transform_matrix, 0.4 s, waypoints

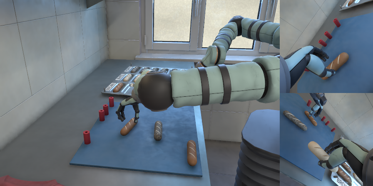R 459 -70 858, 0 0 -100, 95 32 0, 25, tips 13 19 105, 18 57 105, 4 57 106. L 602 172 807, 0 0 -100, -99 -16 0, 40, tips 13 -13 105, 18 -66 105, 3 -66 105. Base. Camera 103 847 1270, 51 -77 -39, -84 -55 -1
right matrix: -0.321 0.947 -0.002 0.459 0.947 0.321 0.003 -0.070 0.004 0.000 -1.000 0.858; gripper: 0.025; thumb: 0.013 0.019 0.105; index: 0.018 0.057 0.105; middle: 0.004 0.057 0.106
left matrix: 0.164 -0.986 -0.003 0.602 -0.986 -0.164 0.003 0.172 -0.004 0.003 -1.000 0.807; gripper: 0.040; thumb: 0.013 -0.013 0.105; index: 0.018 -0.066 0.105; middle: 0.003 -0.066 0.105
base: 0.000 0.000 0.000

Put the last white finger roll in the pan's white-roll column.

right matrix: -0.321 0.947 -0.002 0.459 0.947 0.321 0.003 -0.070 0.004 -0.001 -1.000 0.858; gripper: 0.010; thumb: 0.013 0.022 0.104; index: 0.018 0.056 0.105; middle: 0.004 0.056 0.105
left matrix: 0.166 -0.986 -0.002 0.602 -0.986 -0.166 0.003 0.173 -0.003 0.002 -1.000 0.782; gripper: 0.039; thumb: 0.013 -0.015 0.105; index: 0.018 -0.064 0.105; middle: 0.003 -0.065 0.105
